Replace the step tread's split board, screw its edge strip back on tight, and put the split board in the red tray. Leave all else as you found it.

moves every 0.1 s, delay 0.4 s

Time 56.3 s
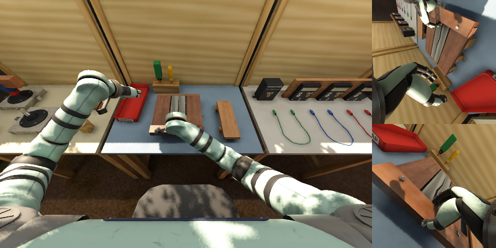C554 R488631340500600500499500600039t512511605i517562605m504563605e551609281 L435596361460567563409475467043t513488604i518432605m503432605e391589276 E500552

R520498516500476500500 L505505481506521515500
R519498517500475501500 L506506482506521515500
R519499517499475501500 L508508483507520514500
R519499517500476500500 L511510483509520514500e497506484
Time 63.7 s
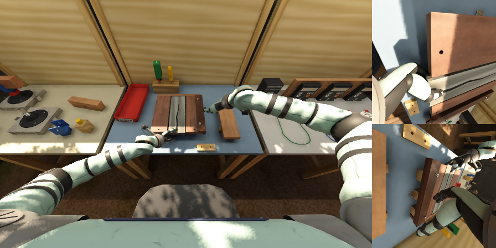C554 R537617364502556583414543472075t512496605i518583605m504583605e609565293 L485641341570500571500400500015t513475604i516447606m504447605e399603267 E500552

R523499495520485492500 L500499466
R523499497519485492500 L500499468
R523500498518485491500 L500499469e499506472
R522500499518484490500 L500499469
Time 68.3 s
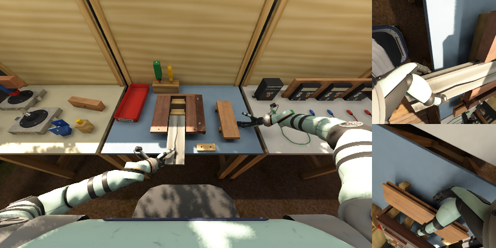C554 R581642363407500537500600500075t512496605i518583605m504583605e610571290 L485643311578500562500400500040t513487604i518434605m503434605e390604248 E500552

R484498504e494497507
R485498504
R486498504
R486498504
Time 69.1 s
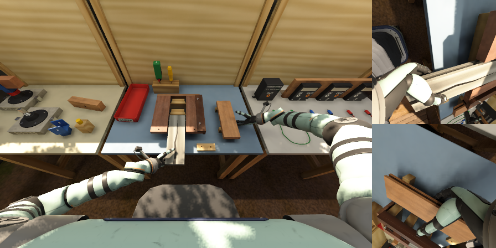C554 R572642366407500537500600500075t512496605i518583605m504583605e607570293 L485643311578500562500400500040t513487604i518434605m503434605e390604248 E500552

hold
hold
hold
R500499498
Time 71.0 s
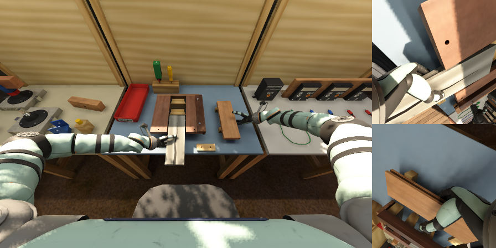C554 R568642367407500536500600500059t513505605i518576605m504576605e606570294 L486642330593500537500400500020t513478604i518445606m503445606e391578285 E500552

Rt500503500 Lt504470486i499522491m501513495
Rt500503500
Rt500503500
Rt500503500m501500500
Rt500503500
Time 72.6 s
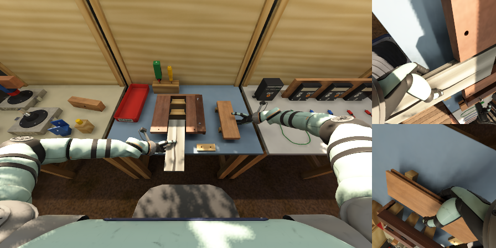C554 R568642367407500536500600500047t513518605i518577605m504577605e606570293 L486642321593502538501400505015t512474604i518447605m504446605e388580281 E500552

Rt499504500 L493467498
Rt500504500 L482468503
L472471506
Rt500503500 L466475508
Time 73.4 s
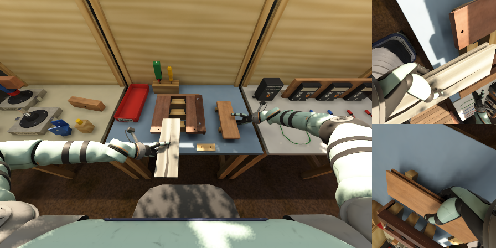C554 R568642367407500536500600500040t513525605i518577605m504578605e606570294 L478624313593502538501400505015t513474604i518447605m504446605e378567274 E500552

L461494521e505470504
Rt500503500 L462496520
Rt500504500 L462496520
Rt500504500 L463495520e500493498
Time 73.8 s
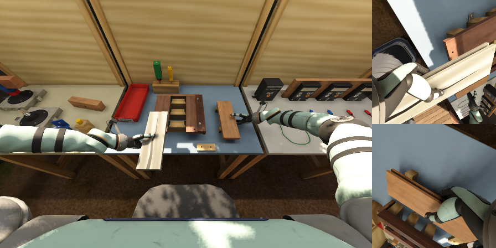C554 R568642367407500536500600500036t513529605i518577605m504578605e606570294 L463618318593502537500400505015t513474604i518447605m504446605e375545275 E500552

Rt500504500 L463496521e499499498
Rt500504498i500495501m500498500 L463496520e499502499
Rt501513494i500488501m500494500 L468496517e499505500
Rt503521487i499480499m500490499 L482497509
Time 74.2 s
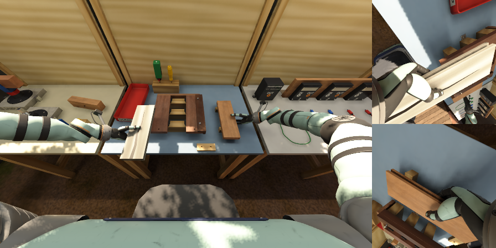C554 R568641367407500536500600500032t513533605i518577605m504578605e607569294 L446616327593502537500400505015t513474604i518447605m504446605e376534275 E500552

Rt503522486i499478498m500489499
Rt503517489i499480497 L500497499
Ri499479497m500490499
hold
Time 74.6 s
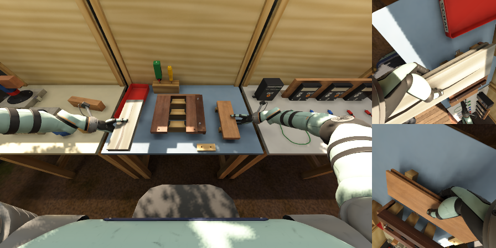C554 R568642367407500536500600500023t513540603i518575606m504576605e606570294 L430615336593502537500400505015t513474604i518447605m504446605e375534273 E500552

Rm500491499
R500496498 L501498498
L502498498
hold
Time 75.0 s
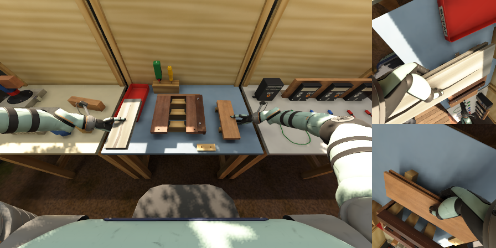C554 R568642367407500536500600500015t514545600i518572606m504573605e606570293 L428615337593502537500400505015t513474604i518447605m504446605e375535273 E500552

hold
R500488498
R500478498
R500470495
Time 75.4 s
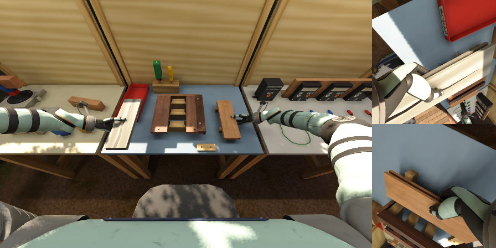C554 R568642367407500536500600500015t514545600i517572606m504573605e607569293 L429615337593502537500400505015t513474604i518447605m504446605e375535273 E500552

R499464490
R499460488
R496462486
R486471480
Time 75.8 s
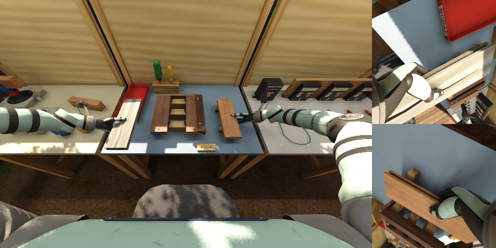C554 R568637367407500536500600500015t514545600i517572606m504573605e609566293 L429615337593502537500400505015t513474604i518447605m504446605e375535273 E500552

R475480474e509478490
R468489470
R465495469500500500500t502516490i500480497
R464498468
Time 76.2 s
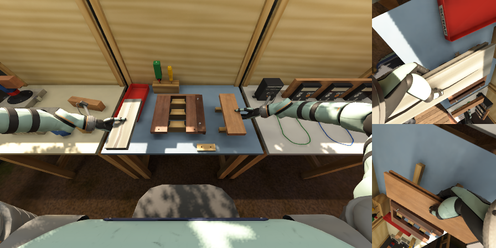C554 R567622362407501536500600500015t514545600i517572606m504573605e617552288 L429615337593502537500400505015t513474604i518447605m504446605e375535273 E500552

R464498469
R465498469
R464498469
R464498469500500501500
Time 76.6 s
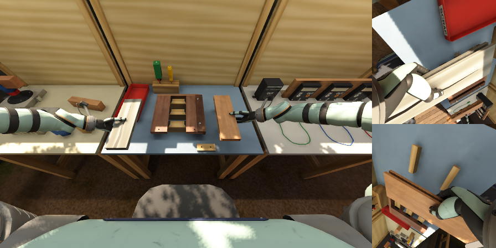C554 R555618351407501537501600500015t513544600i517572606m504573605e621545284 L429615337593502537500400505015t513474604i518447605m504446605e375535273 E500552

R464498469
R464498468
R465498468
R465498469e489518511
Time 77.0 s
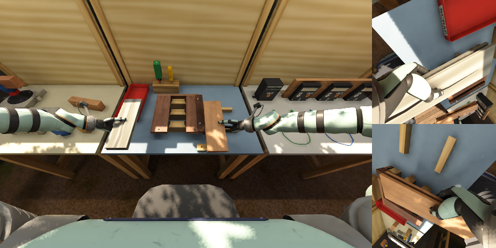C554 R539618338407501537501600500016t512544600i518571605m504573605e621546284 L429615337593502537500400505015t513474604i518447605m504446605e375535273 E500552

R464499470t505517490
R465502474
R466504480
R468508487
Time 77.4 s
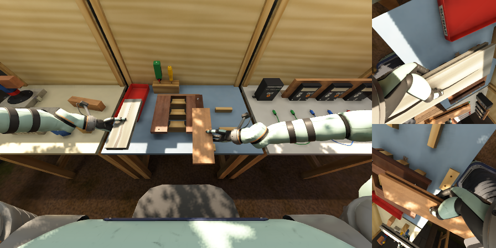C554 R523618324407501537501600500016t512544600i518571605m504573605e618551287 L429615337593502537500400505015t513474604i518447605m504446605e375535273 E500552

R471511493499500501500
R473513496
R476512497499500500500
R485506497
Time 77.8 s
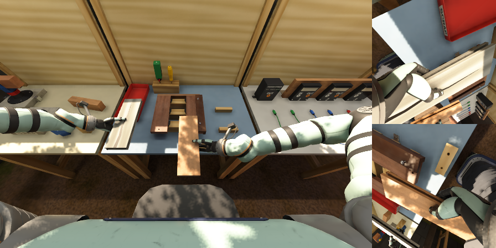C554 R507619313407501537500600500016t513544601i518571605m504573605e610561294 L429615337593502537500400505015t513474604i518447605m504446605e376535274 E500552

hold
hold
hold
hold
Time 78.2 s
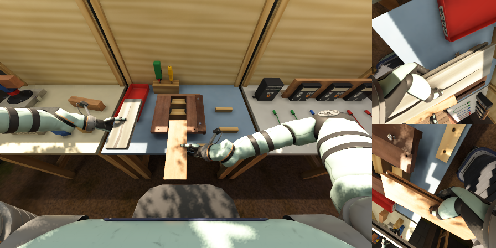C554 R495626312407501537500600498016t513544601i518571605m504573605e599570299 L429615337593502537500400505015t513474604i518447605m504446605e376535273 E500552

hold
R502499500
R502500499
hold
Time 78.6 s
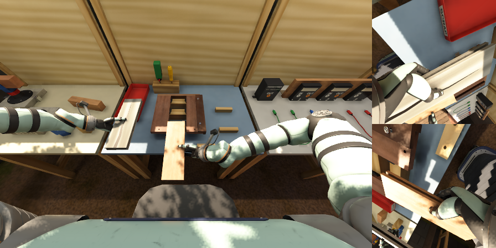C554 R493626311407501537500600498016t513544601i518571605m504573605e598571300 L429615337593502537500400505015t513474604i518447605m504446605e376535273 E500552

hold
hold
R503498502496499504500
R504499504493499506500
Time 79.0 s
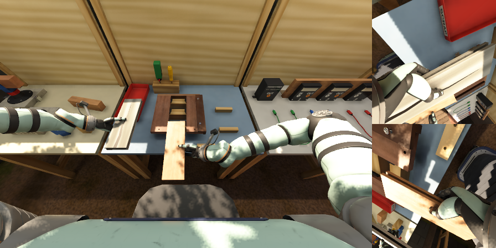C554 R494627312407501537501600498016t513544601i518571605m504573605e598571299 L429615337593502537500400505015t513474604i518447605m504446605e376535273 E500552

R504504503495499504500
R502510501
R501513501
R501512500t505517490m499491498
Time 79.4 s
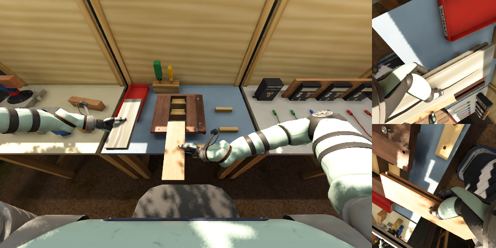C554 R494627312407500537498600496016t513544601i518571605m504573605e599571299 L429615337593502537500400505015t513474604i518447605m504446605e376535273 E500552

R501506500
hold
hold
R501498498
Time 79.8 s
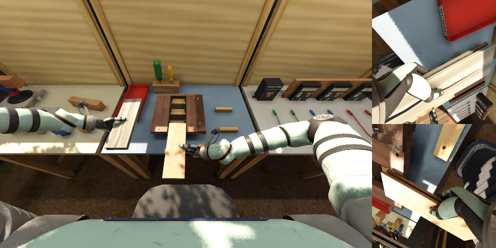C554 R494631313407499536495599491016t513544601i518571605m504573605e599573298 L429615337593502537500400505015t513474604i518447605m504446605e376535273 E500552

R501500498502501500500
R500502499504501500500
R500503500503501500500
R501503500
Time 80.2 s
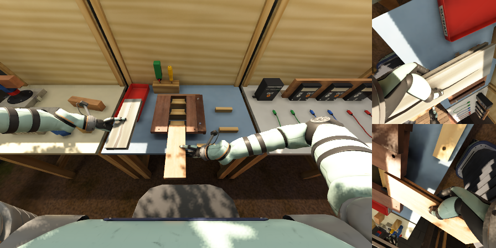C554 R494633314407499536495599491016t514543601i518571605m503572605e599575297 L429615337593502537500400505015t513474604i518447605m504446605e376535273 E500552

R501503502
R501502504
R502500505
R501498499
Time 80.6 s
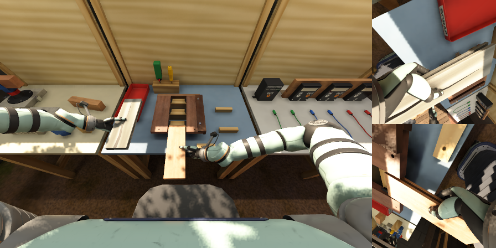C554 R494635314407498537496600494016t514543601i518571605m503572605e599578296 L429615337593502537500400505015t513474604i518447605m504446605e376535274 E500552

hold
hold
hold
Lt503473487m499512495
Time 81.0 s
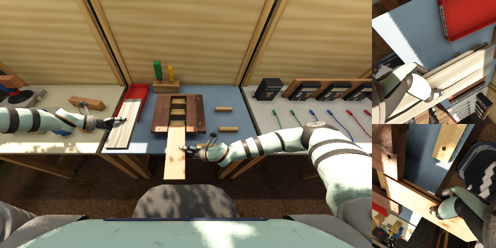C554 R494636314407498537496600494016t512543601i517571605m503572605e599579296 L429615337593502537500400504015t513474604i518447605m504446605e376535274 E500552

hold
R502498501
R503497500501501501500 Lt503473488i499522490m501511496
R504496499502502501500
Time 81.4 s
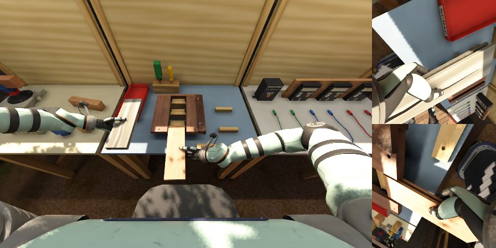C554 R494636314407498537496600494016t513543601i518571605m503572605e598579296 L429615337593502537500400505015t513474604i518447605m504446605e376535274 E500552

R503496499503502501500
R502497500502501501500
hold
Rt503518490m501493500
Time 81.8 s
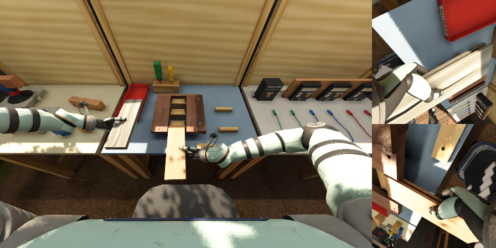C554 R494636314407498537495600495016t513543601i518571605m503572604e599579295 L429615337593502537500400505015t513474604i518447605m502446605e376535274 E500552

hold
R500495501500500501500
R500491502499500501500
R500491501499500501500
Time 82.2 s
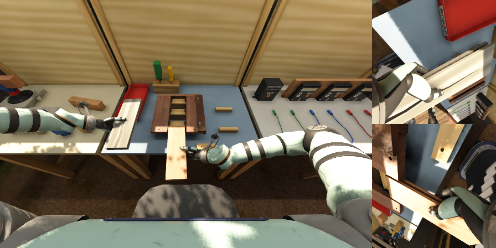C554 R495636313408496539495600497016t514543601i517571605m503572604e600580294 L429615337593502537500400504015t513474604i518447605m502446606e376535274 E500552

hold
hold
hold
hold
